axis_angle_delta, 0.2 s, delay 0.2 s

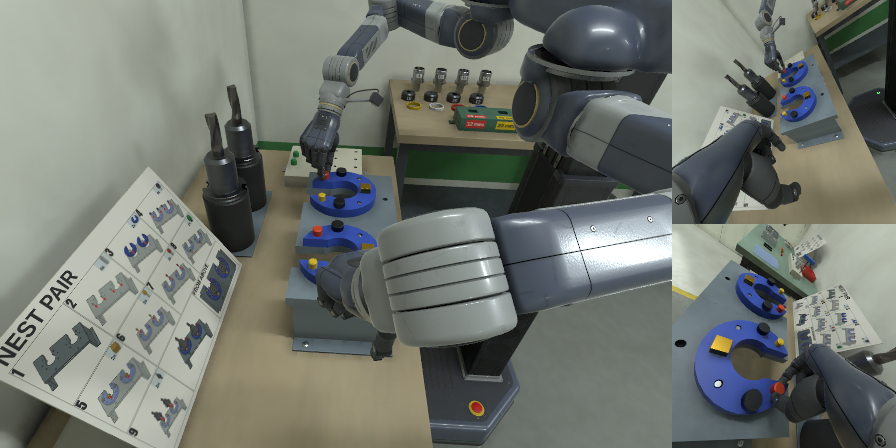R 428 -44 169, 2 2 -100, 34 94 3, 5, tips 18 31 124, 16 59 125, 7 45 62, -10 43 56, -22 42 51. L 343 477 290, 0 0 -100, -34 94 0, 34, tips 15 -13 124, 15 -80 125, 6 -44 74, -10 -40 66, -21 -39 59. Base. Camera 379 738 656, 1 -77 -64, -100 -5 3

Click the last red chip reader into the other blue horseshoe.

right position: 0.0 0.1 0.5; rotation: -0.80 0.59 0.07 0.2; gripper: 0.0; thumb: 0.3 3.6 -1.8; index: 0.8 -3.5 -2.0; middle: 0.0 0.0 0.0; ring: 0.0 0.0 0.0; little: 0.1 -0.1 0.1
left position: 0.1 0.1 0.0; gripper: 3.3; thumb: 0.0 0.0 0.0; index: 0.0 0.0 0.0; middle: 0.0 0.0 -0.1; ring: 0.0 0.0 -0.1; little: 0.0 0.0 -0.1
base: 0.0 0.0 0.0
